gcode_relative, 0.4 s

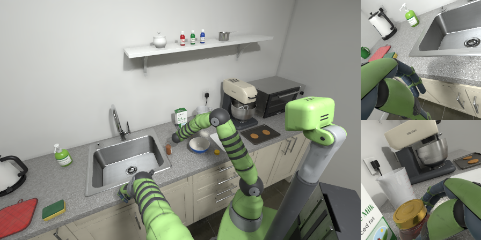R 550 -617 60, 37 -74 -56, -82 -55 18, 68, tips 13 -2 147, 23 82 144, 5 81 144. L 580 79 104, 0 0 -100, -100 3 0, 62, tips 15 -3 145, 23 -79 144, 6 -79 144. Camera 169 400 851, 34 -77 -54, -93 -38 -5

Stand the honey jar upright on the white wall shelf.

T1 G91 G1 X-0.5 Y0.6 Z43.3 A0.0 B0.0 C0.0 S52.0
T1 M100 (thumb) 0.8 -1.3 0.5
T2 G91 G1 X-0.2 Y0.3 Z42.3 A0.0 B0.0 C0.0 S61.8
